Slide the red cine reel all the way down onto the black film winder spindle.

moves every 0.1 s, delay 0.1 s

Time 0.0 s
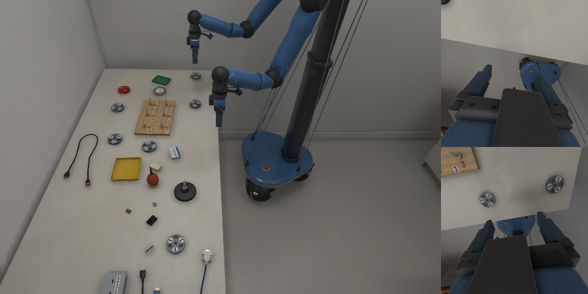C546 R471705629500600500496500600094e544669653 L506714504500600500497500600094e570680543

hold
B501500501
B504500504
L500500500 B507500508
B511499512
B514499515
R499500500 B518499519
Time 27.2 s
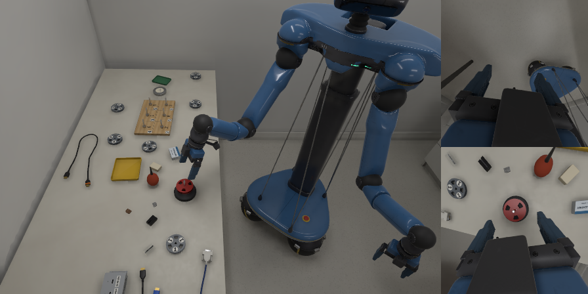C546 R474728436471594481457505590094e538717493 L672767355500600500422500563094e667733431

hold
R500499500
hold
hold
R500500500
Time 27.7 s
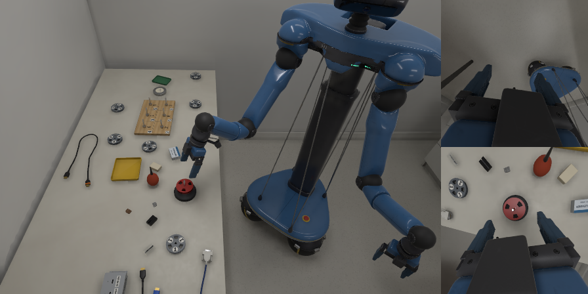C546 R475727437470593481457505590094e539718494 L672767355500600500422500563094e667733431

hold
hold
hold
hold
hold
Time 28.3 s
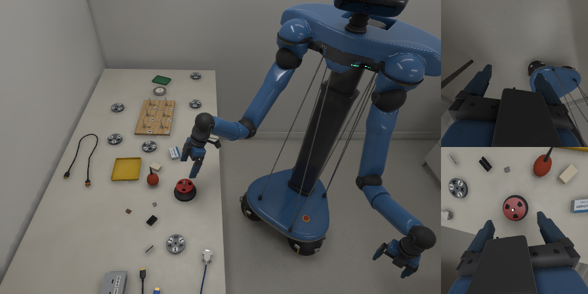C546 R475727437470593481457505590094e539718494 L672767355500600500422500563094e667733431

done
